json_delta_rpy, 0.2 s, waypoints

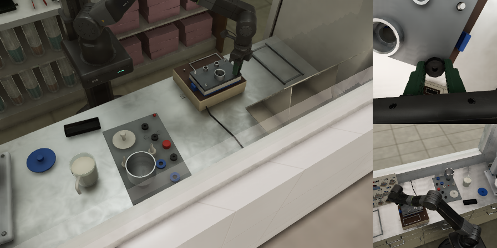R 533 450 133, 0 0 -100, -46 89 0, 27. Base. Camera 1285 -296 1099, -50 34 -80, 52 85 3

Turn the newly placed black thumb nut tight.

{"arm": {"position": {"x": -0.3, "y": 0.0, "z": 0.4}, "rotation": {"roll": -0.1, "pitch": -0.4, "yaw": -37.6}, "grip": 0.00}, "base": {"forward": -0.3, "left": -0.2, "turn_left": 0.0}}
